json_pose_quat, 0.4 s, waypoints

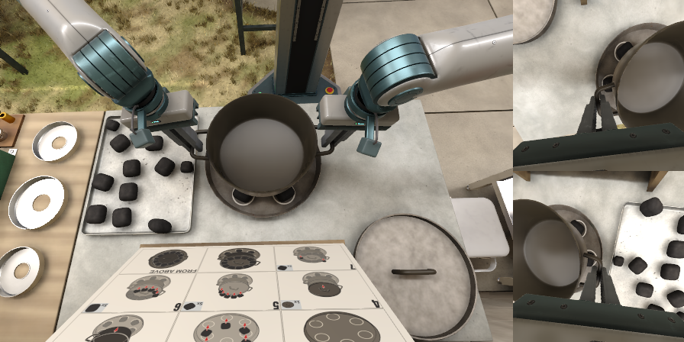R 566 -363 910, 0 18 -98, 2 -98 -18, 10. L 565 -44 910, -12 -7 -99, -2 -100 7, 10. Camera 824 -205 1426, -34 -2 -94, 2 100 -3
{"right": {"position": [0.566, -0.363, 0.910], "rotation": [0.090, -0.996, -0.009, -0.002], "gripper": 0.010}, "left": {"position": [0.565, -0.044, 0.910], "rotation": [0.036, 0.998, -0.010, -0.059], "gripper": 0.010}}

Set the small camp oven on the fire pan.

{"right": {"position": [0.566, -0.364, 0.915], "rotation": [0.088, -0.996, -0.002, -0.001], "gripper": 0.000}, "left": {"position": [0.566, -0.043, 0.915], "rotation": [0.036, 0.998, -0.010, -0.060], "gripper": 0.000}}
